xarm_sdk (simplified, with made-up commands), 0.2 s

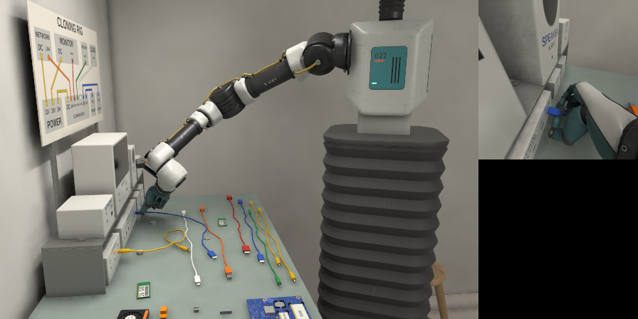R 124 -744 33, 20 -51 -83, -92 -40 3, 15, tips 17 26 106, 17 68 107, 7 44 74, -10 40 66, -21 39 59. Base. Camera 1161 -30 470, -92 -33 -21, -33 94 0
arm.set_servo_cartesian([124.0, -743.6, 33.4, 178.2, -33.4, -65.7])
arm.set_gripper_position(131)
arm.move_thumb(17.2, 26.3, 106.5)
arm.move_index(17.1, 68.5, 107.5)
arm.move_middle(6.7, 43.9, 73.9)
arm.move_ring(-10.1, 40.4, 65.8)
arm.move_little(-21.2, 39.4, 59.2)
base.move(0.0, 0.0, 0.0)

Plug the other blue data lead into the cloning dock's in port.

arm.set_servo_cartesian([113.1, -722.8, 45.2, 178.5, -32.2, -66.3])
arm.set_gripper_position(132)
arm.move_thumb(16.8, 25.7, 106.8)
arm.move_index(17.0, 68.9, 107.3)
arm.move_middle(6.7, 43.9, 74.0)
arm.move_ring(-10.1, 40.4, 66.0)
arm.move_little(-20.9, 39.5, 59.0)
base.move(0.1, -0.2, 0.0)
